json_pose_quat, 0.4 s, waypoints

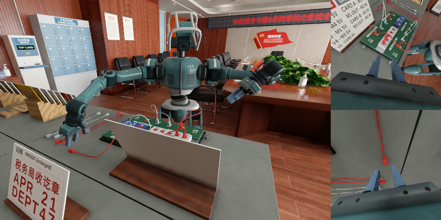R 574 -520 67, -6 -38 -92, 99 -14 0, 33. L 430 249 268, 0 -73 -69, -100 0 0, 30. Base. Camera 1176 31 512, -92 -12 -38, -12 99 -1
{"right": {"position": [0.574, -0.520, 0.067], "rotation": [0.129, 0.741, 0.642, -0.150], "gripper": 0.033}, "left": {"position": [0.430, 0.249, 0.268], "rotation": [0.280, 0.650, -0.650, 0.279], "gripper": 0.030}, "base": [0.000, 0.000, 0.000]}

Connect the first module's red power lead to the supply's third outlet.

{"right": {"position": [0.575, -0.528, 0.018], "rotation": [0.213, 0.735, 0.586, -0.267]}, "left": {"position": [0.431, 0.249, 0.268]}}
